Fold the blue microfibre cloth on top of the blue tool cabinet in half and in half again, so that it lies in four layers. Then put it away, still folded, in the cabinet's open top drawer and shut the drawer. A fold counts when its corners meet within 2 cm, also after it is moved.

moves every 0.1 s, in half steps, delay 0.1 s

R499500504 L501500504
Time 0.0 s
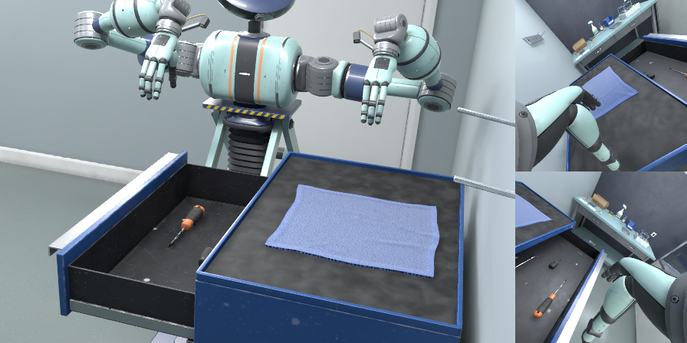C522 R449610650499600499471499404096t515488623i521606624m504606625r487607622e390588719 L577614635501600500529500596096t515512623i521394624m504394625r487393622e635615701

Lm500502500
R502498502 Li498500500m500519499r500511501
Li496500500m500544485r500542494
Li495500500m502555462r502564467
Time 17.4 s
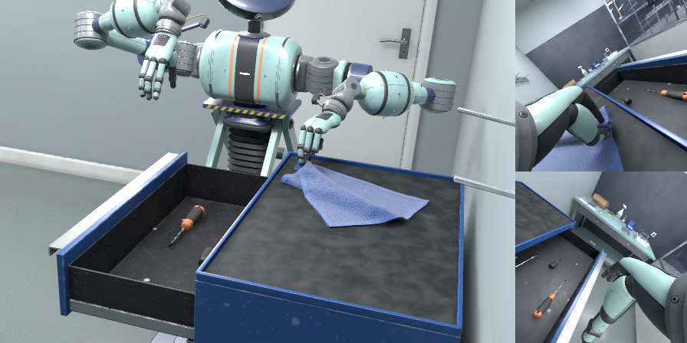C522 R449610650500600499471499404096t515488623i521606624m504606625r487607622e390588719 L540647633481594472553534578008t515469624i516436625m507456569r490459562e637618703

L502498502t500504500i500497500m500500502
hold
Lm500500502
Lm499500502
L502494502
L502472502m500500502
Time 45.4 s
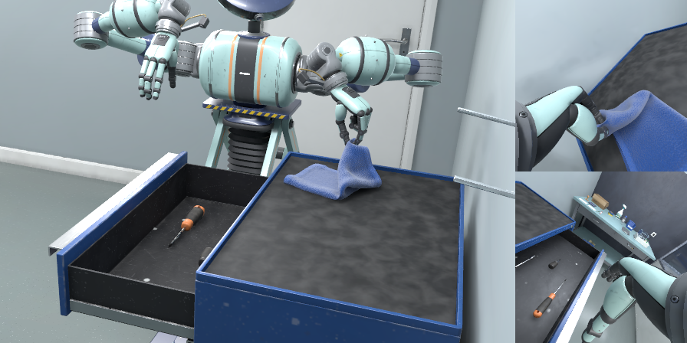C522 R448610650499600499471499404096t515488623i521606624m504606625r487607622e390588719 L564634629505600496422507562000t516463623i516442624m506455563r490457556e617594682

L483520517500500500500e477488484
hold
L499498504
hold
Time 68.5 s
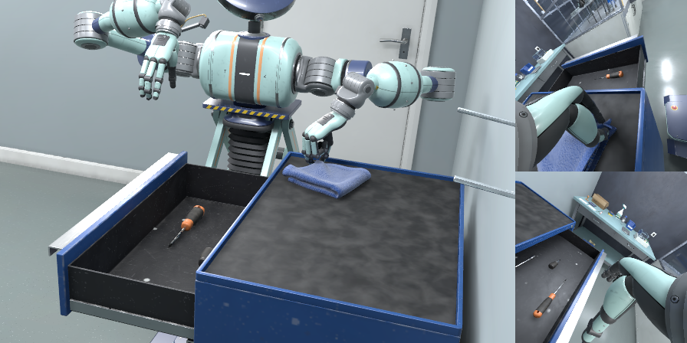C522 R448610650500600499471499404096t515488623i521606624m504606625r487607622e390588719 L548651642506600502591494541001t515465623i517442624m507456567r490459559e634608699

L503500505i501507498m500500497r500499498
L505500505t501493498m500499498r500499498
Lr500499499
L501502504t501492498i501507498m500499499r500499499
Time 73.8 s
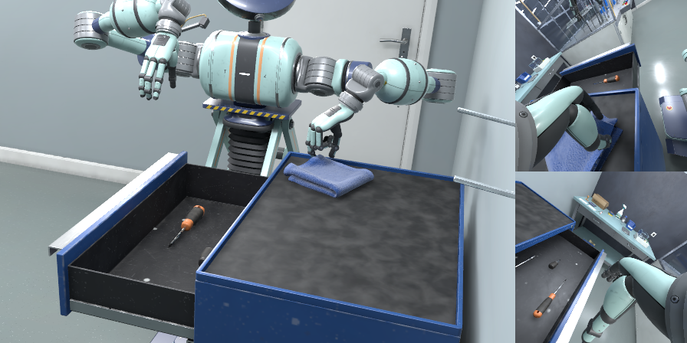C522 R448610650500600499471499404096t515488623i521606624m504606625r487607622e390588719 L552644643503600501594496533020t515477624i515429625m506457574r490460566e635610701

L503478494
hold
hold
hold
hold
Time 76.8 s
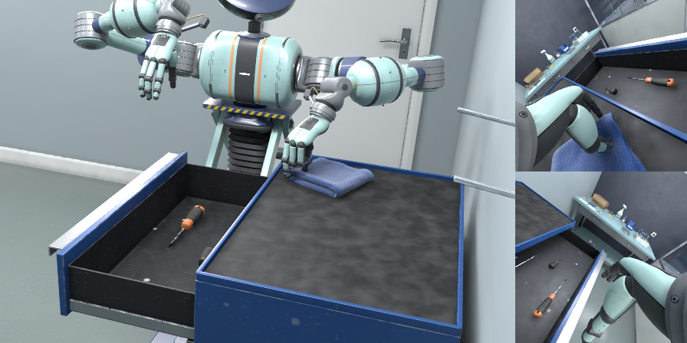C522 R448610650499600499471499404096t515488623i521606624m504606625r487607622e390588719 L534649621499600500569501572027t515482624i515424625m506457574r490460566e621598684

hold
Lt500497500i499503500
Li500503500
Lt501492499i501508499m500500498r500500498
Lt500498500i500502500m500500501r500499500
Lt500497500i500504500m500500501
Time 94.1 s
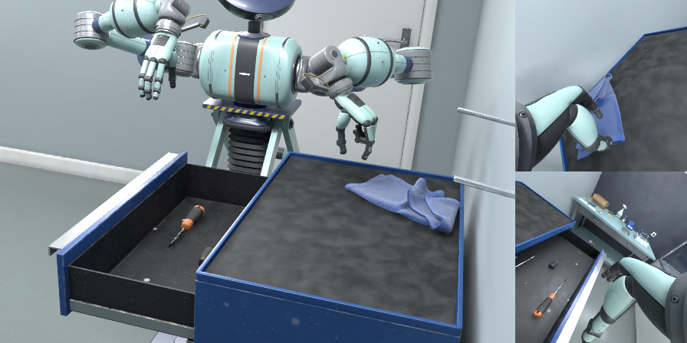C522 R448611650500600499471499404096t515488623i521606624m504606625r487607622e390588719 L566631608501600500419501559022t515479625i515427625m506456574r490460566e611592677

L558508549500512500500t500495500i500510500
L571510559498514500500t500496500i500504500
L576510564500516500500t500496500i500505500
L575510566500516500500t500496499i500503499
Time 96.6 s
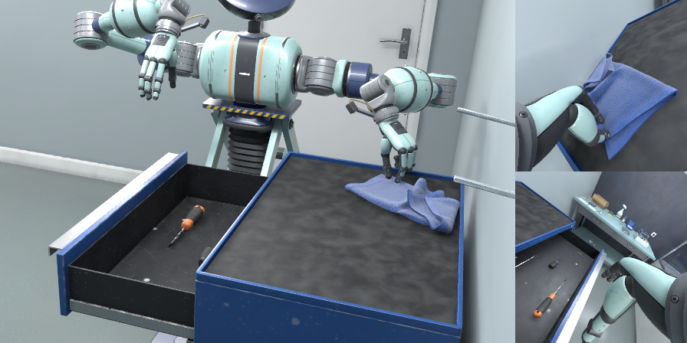C522 R448610650500600499471499404096t515488623i521606624m504606625r487607622e390588719 L594651624501600499442501582006t515468624i515438625m506456574r490460566e638615706

L504500499t500494499i500505499m500500499r500500499
L505500497t501490497i502509497m500500497r500500497
L505500495t501488496i502511496
Li501508497m500500497r500500497
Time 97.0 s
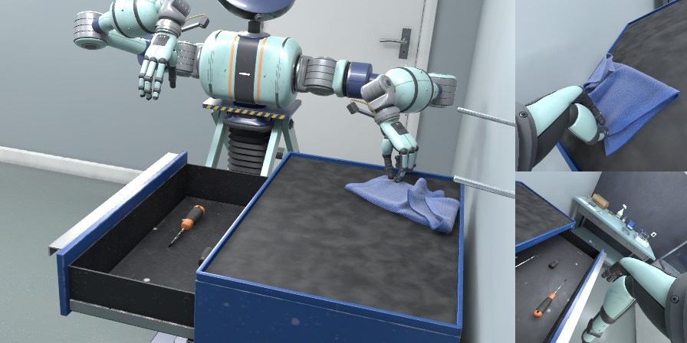C522 R448610650500600499471499404096t515488623i521606624m504606625r487607622e390588719 L594651623501600499442501582000t515462623i517444624m506456572r490460564e638615705

L502500500m500500497r500500497
Lm500500497
Lm500500497r500500497
Lm500500497r500500497
Lm500500497
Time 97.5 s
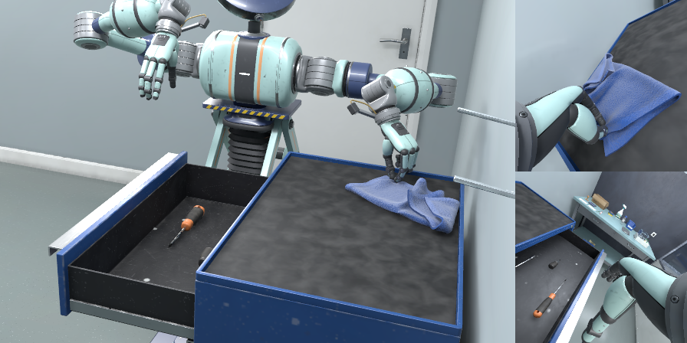C522 R448610650500600499471499404096t515488623i521606624m504606625r487607622e390588719 L594651623501600499442501582000t515460623i516445623m506456568r490460561e638615705

L502496502m500500497r500499497
L502480502m500500497
L504462501
L502452500498502500500m500499498r500499499
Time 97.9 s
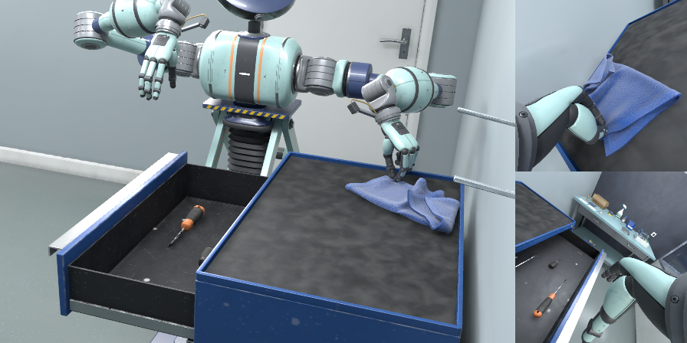C522 R448610650500600499471499404096t515488623i521606624m504606625r487607622e390588719 L595650623501600499442501582000t515460623i516445623m507456565r490459557e638614705

L502456502
L502472502r500498499
hold
hold
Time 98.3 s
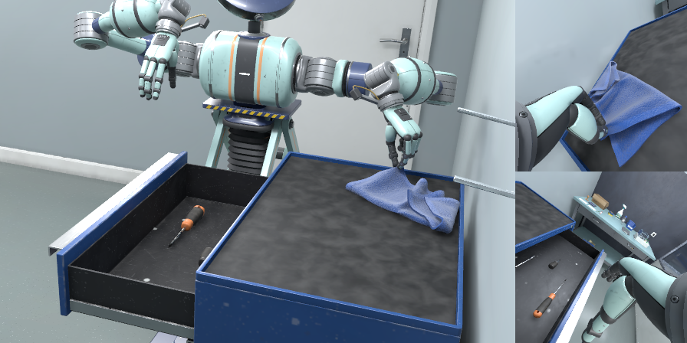C522 R448610650500600499471499404096t515488623i521606624m504606625r487607622e390588719 L595642622501600498443502582000t515460623i516445623m507455563r490457556e637613704

hold
L487500516500492500500
L473504528500486500500
L466510532500486500500
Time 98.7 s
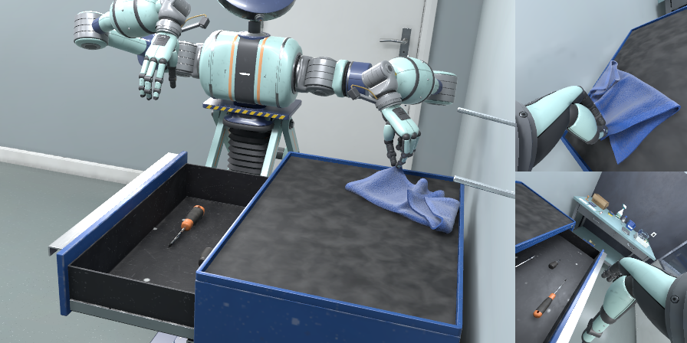C522 R449610650499600499471499404096t515488623i521606624m504606625r487607622e390588719 L593642624501600498440502580000t515460623i516445623m507455563r490457556e637613704

L471520527502488500500
L482530519502492500500
L494536509i501505499
L501524504t501499500i500501500m500500502r500501502
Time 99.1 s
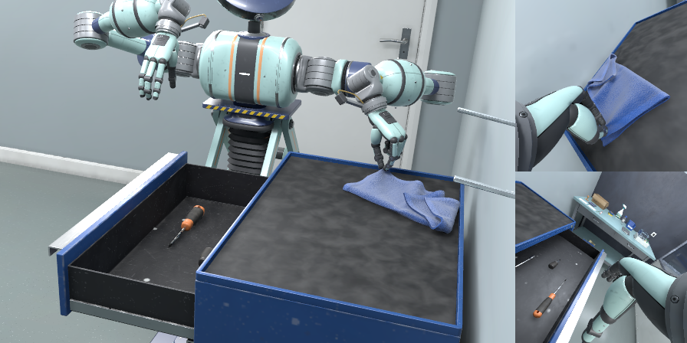C522 R448610650500600499471499404096t515488623i521606624m504606625r487607622e390588719 L588647628501600499434501575000t515460622i516445623m507455563r490457556e636612701

Lt500507501i499494501m500501504r500503506
Lt500512502i499489502m500503508r500502506
Lt500512502i499489502m500501509r500503507
Lr500501506
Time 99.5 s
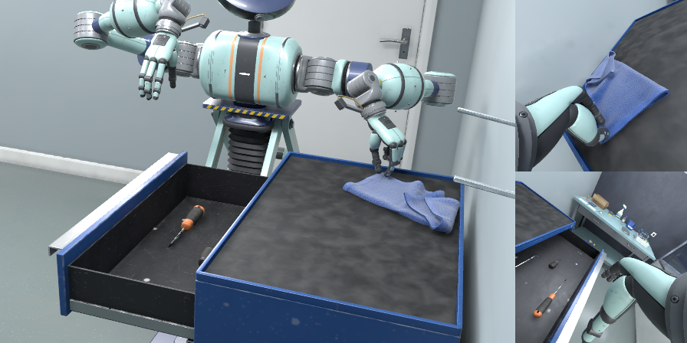C522 R448610650500600499471499404096t515488623i521606624m504606625r487607622e390588719 L588649628501600499434501575005t515468624i516438625m507457569r490459561e636613701

hold
Lm499500502
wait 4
L501496504
L501480504
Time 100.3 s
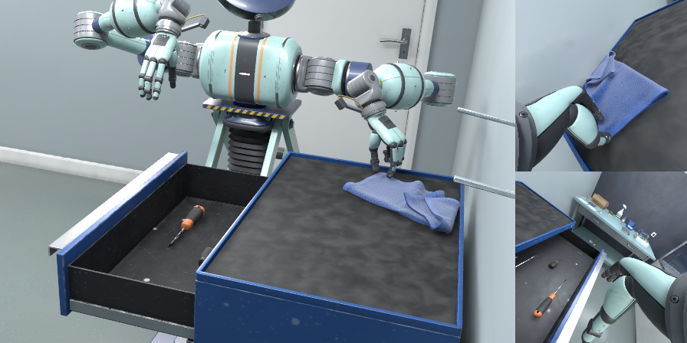C522 R448610650500600499471499404096t515488623i521606624m504606625r487607622e390588719 L588649628501600499434501575013t515473625i516433626m506457574r490460566e636613701

L502462502
L502448500
L507444497
L523450484500500502500
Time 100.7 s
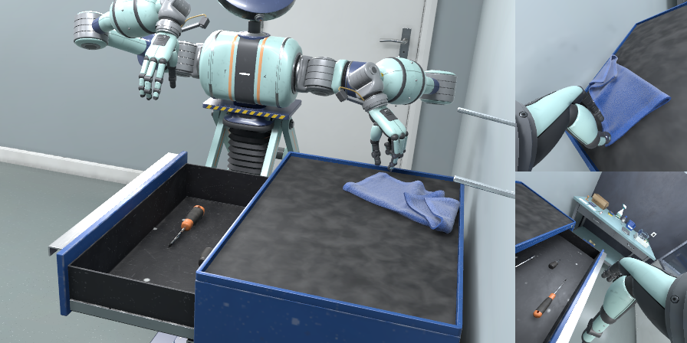C522 R448610650499600499471499404096t515488623i521606624m504606625r487607622e390588719 L588643628501600499434501575013t515473625i516433626m506457574r490460566e635611701

L539464473
L544476469
L537486476
L521492487500500500500
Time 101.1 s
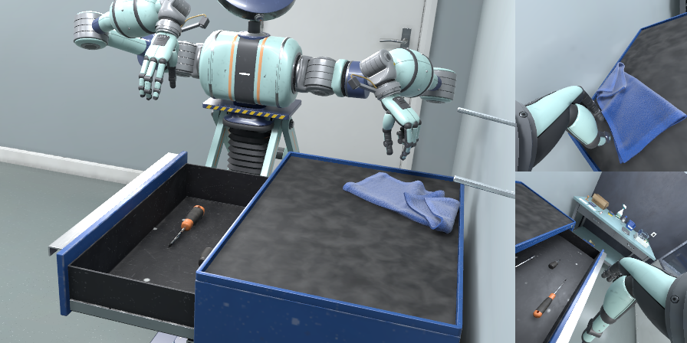C522 R449610650499600499471499404096t515488623i521606624m504606625r487607622e390588719 L595635623500600500434500575013t515473625i516433626m506457574r490460566e635610701

hold
hold
hold
L494510479496500497500t500497500i500503500e479482468
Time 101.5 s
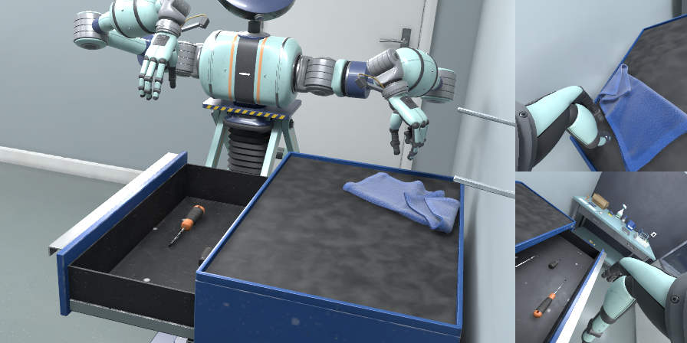C522 R448610650500600499471499404096t515488623i521606624m504606625r487607622e390588719 L597634621500600500434500576013t515473625i516433626m506457574r490460566e635610701

L487520449491500492500t500494500i500506500e468474452
L481528425488500490500t500494500i500507500e458470440
L478534419488500490500t499494500i500507500e451478432
L483538434488500490500t499495500i500505500
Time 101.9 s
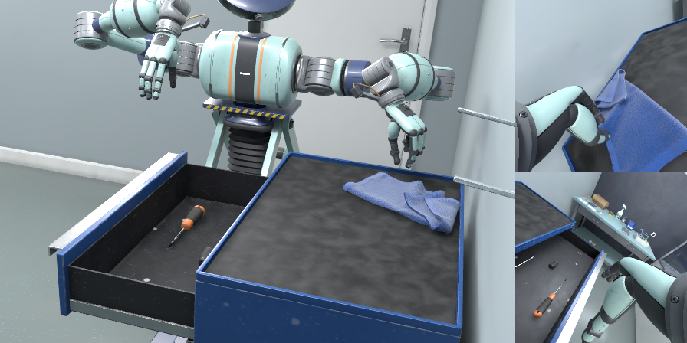C522 R449610650499600499471499404096t515488623i521606624m504606625r487607622e390588719 L595638611504600495435507575006t515468625i516438626m506457574r490460566e632607695

L494540456489500492500t500495498i501506498m500500499r500500499
L504540476493500495500t500498499i500502499m500499500
L511536484t500499500
L515526482502500502500
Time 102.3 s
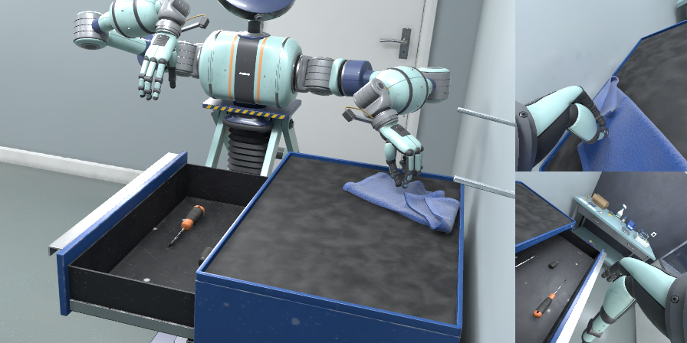C522 R449610650499600499471499404096t515488623i521606624m504606625r487607622e390588719 L594647599511599489435516575000t515463624i516445625m506456574r490460566e627607689

L518514479507500507500r500500501
L517508483510500510500
L514506488512500512500
L509504496509500508500
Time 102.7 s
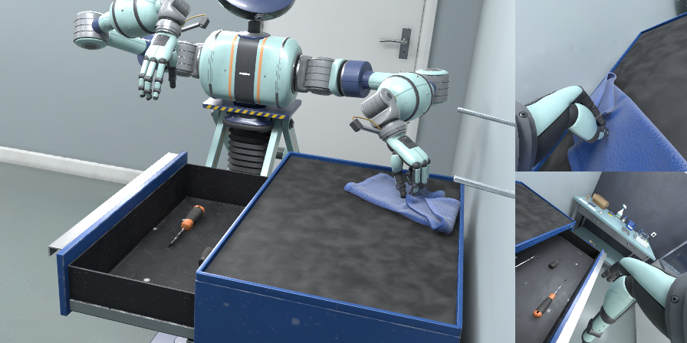C522 R448610650500600499471499404096t515488623i521606624m504606625r487607622e390588719 L597651595507600493435510575000t515463625i516444625m506456574r490460566e627608688

hold
L502500502
Li500499501
Lt501502500i500497501
L504500501t501503500i500495501
L504502499t501502500i500497500
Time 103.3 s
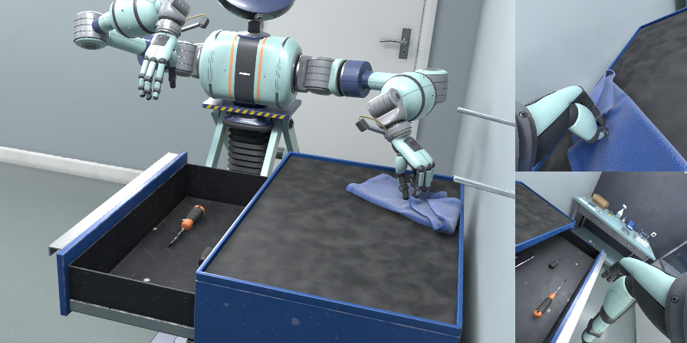C522 R448610650500600499471499404096t515488623i521606624m504606625r487607622e390588719 L598651594503600497434504575000t515463624i516444626m506456575r490460566e626607687

L505502497t501505500i499494500
L507500497t500503500
L507502497t500507500i498491500
L507502497t500505500
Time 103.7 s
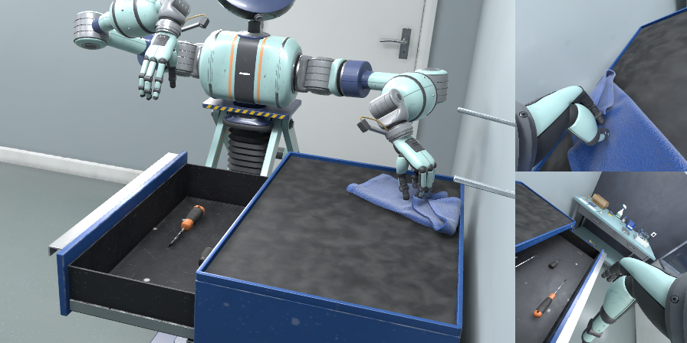C522 R448610650500600499471499404096t515488623i521606624m504606625r487607622e390588719 L599651593503600497434504575004t515467624i516440625m506456575r490460566e626607687

L507500497t500509500i498490501m500501500
L507500497i498490501
L505502497t500512500i498487500
L505502497i499489500
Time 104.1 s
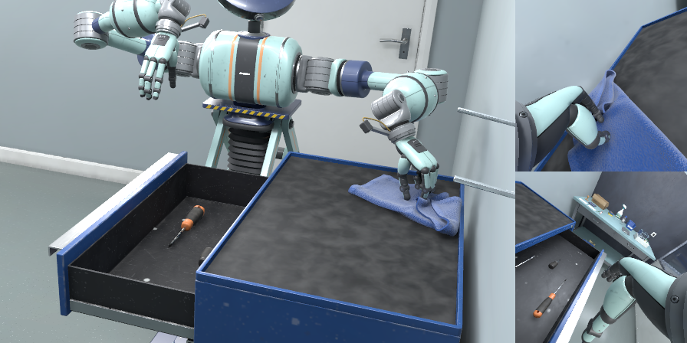C522 R448610650500600499471499404096t515488623i521606624m504606625r487607622e390588719 L600651592503600497434504575011t515472624i515436625m506456575r490460566e625607686

L505500497t500512500i499486500
L504500499t500513501i499485501
L504502501t501512500i500489500
Lt500503501i500495500
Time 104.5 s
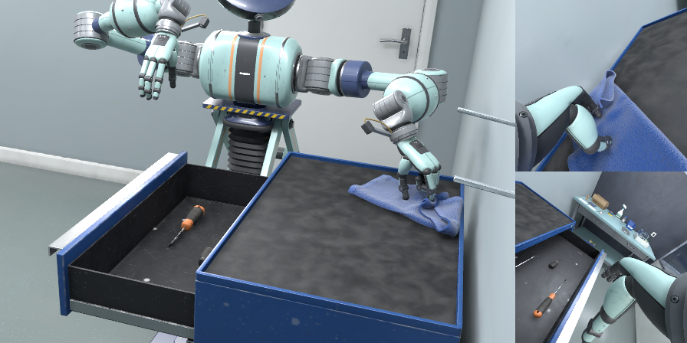C522 R448610650500600499471499404096t515488623i521606624m504606625r487607622e390588719 L600651591503600497434504575027t515481623i514421625m506457575r490460566e625607686

Lt500493500i501508500m500500499r500500499
Lt501486500i502514500m500500497r500500497
Lt501485499i502516499
Lm500500497r500500497
